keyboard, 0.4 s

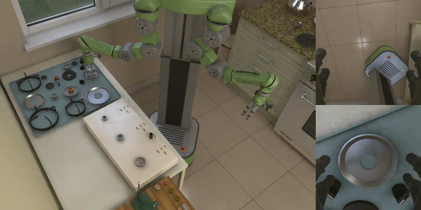R -440 1396 1539, 0 100 0, 28 0 -96, 118, tips 18 -67 147, 18 67 146, -18 67 146, -18 -67 146. L 618 1278 1089, 0 100 0, -88 0 -47, 126, tips 18 74 147, 18 -74 147, -18 -74 147, -18 74 147. Base. Camera 2235, 2 75 66, 100 -3 0

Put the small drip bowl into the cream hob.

R> f17 L> f1
